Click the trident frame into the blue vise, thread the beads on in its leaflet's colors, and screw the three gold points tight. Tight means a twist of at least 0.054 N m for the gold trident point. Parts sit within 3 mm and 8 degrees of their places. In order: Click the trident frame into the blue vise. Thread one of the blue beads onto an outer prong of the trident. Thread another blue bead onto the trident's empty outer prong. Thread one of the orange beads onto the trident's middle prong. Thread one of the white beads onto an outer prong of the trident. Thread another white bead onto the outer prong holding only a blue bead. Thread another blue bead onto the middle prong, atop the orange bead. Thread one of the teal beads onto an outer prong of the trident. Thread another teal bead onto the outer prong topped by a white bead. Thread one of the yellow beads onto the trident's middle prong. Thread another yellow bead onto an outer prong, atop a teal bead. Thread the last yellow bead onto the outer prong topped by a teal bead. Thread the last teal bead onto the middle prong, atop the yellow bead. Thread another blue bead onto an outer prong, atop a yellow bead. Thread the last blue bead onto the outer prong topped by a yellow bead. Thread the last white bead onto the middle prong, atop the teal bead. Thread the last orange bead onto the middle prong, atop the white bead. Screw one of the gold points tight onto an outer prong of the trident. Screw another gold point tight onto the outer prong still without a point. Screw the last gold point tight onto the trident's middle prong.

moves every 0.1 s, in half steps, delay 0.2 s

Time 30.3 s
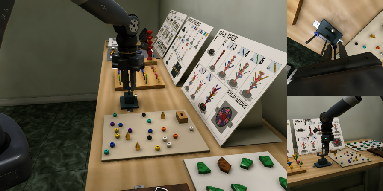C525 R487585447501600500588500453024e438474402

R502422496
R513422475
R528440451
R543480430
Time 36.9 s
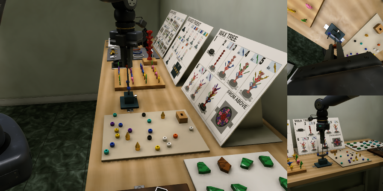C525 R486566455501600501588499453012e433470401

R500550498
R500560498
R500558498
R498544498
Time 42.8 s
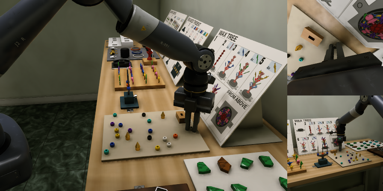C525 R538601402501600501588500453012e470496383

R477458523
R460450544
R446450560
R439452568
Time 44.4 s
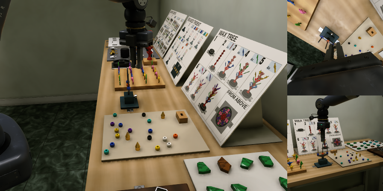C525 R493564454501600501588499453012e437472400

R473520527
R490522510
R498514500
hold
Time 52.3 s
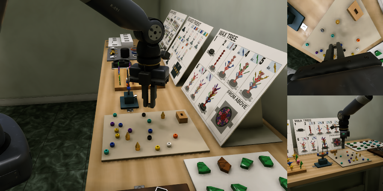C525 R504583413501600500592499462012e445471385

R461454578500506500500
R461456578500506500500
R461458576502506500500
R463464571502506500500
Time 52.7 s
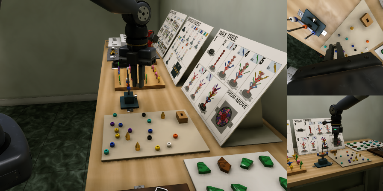C525 R495573431501600500590499457012e437468390

R466476561500506500500
R480494541
R489506520
R496506506
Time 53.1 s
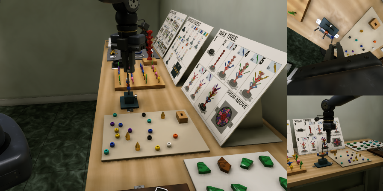C525 R487567445501600500588499453012e432467395

hold
R500498498
hold
hold
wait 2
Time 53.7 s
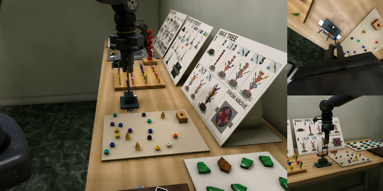C525 R486568447501600500588499453012e432468397

R500500496
hold
R500498498
hold
R500498498
R500502498
R500508498
R500514498
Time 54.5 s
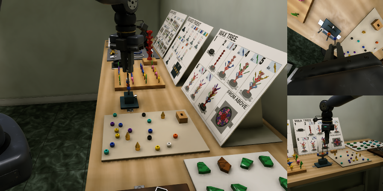C525 R486568447501600500588499453012e432468397

R500520498
R500532498
R500548498
R500552498
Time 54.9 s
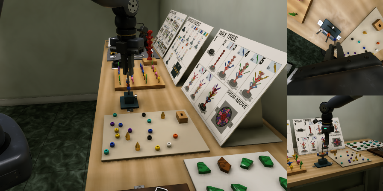C525 R487571447501600500588499453012e433469398

R500540498
R500522498502500500512
hold
hold
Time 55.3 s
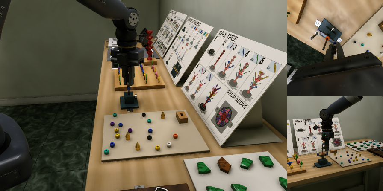C525 R487581447501600500588499453012e437472401

R498498498
hold
hold
hold
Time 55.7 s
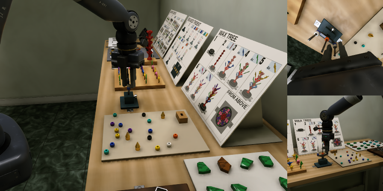C525 R487582447501600501588499453024e437473401

R500486498
R500470498
R498446498
R500432494
R509438474
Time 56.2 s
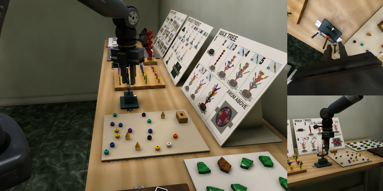C525 R487578447501600501588499453024e436472400

R520462447
R527502427
R531536419
R533550415
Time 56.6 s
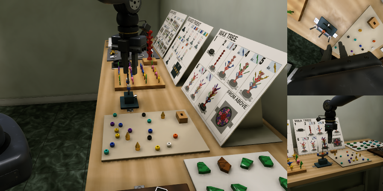C525 R490567440501600501589499453024e432467394

R531552415
R531552415
R531552417
R531552417
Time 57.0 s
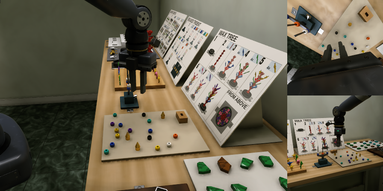C525 R497578421501600501589500453024e438468388

R529550421
R524544439
R514540459
R507534478
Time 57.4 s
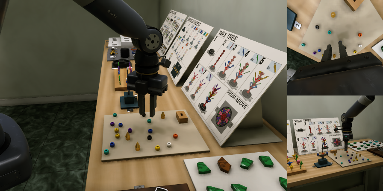C525 R504590404501600501588500453024e446471383

R502526492
R498514498
hold
hold
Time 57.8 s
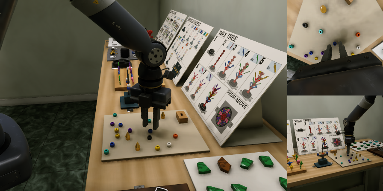C525 R505597400501600501588499453024e452475381

hold
hold
hold
R500500500
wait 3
R498508500
R498516500
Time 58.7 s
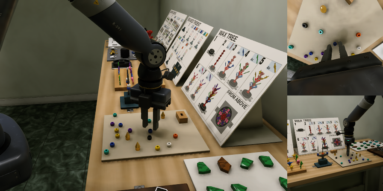C525 R505597400501600500588499453024e452475382

R498520500
R498518498
hold
hold
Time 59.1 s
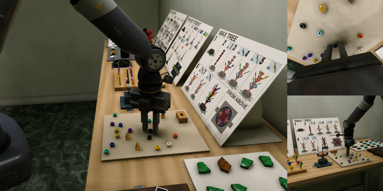C525 R505601400501600500588499453024e454477382

hold
R498500500500500500476
hold
hold
R500498498
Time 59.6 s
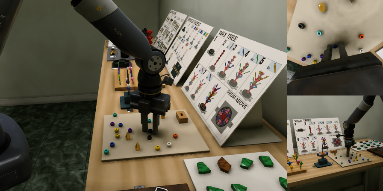C525 R505601400501600500588499453023e454477383

hold
hold
hold
hold
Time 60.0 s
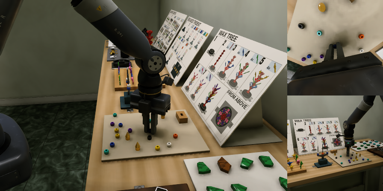C525 R505601400501600500588499453012e454478383

R498486500
R496472504
R489456524
R482444549
R477438569
R473438577
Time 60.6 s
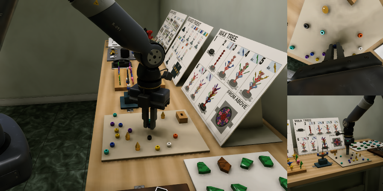C525 R504596402501600501588499453012e451475383

R471438581
R469438583
R469438581
R469436581
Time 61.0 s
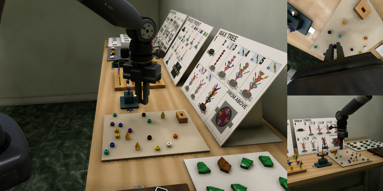C525 R499582419502600500588499453012e441470388

R469440583
R469448585
R471464585
R473480579
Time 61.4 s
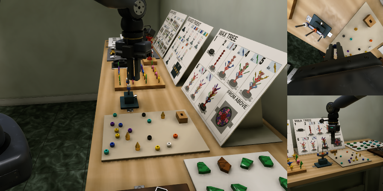C525 R492569437501600500588499453012e434467392

R480496553
R487506529
R496506510
hold
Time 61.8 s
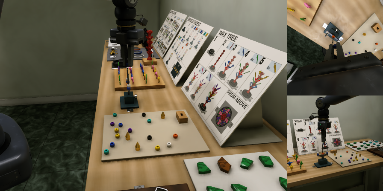C525 R486564454501600500589499453012e432469399

hold
hold
hold
hold
R500498496
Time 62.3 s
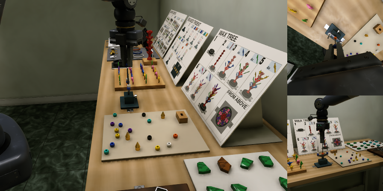C525 R485565455501600501588499453012e432470400

hold
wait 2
R500504498
R500510498
R498514498
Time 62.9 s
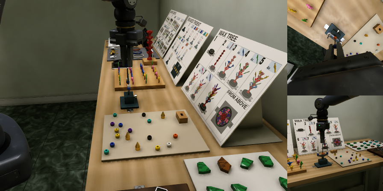C525 R486565455501600501588499453012e432470400

R498516498
R500530498
R500544498
R500550498
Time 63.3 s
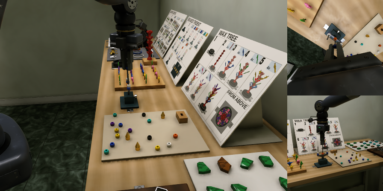C525 R486569455501600501588499453012e433471401

R498550498
R498538498
R500524498500500500512
R500510498
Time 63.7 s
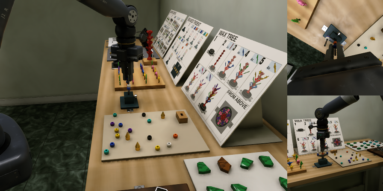C525 R486580455501600501588499453012e436474404

hold
hold
hold
hold
R500488498
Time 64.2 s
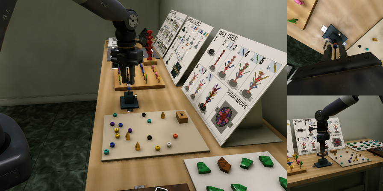C525 R486582455501600501588499453024e437475405

R500472498
R500446498
R498428494
R489430474
R482448451
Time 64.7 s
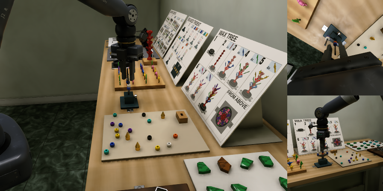C525 R486576455501600501588499453024e435473403

R475492433
R471536423
R473564429
R478576437
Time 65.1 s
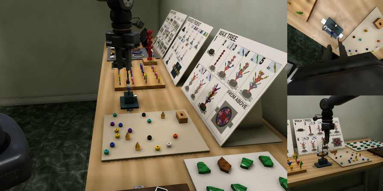C525 R482567446501600501588499453024e429466395

R480580443
R480576447
R484566459
R489554472
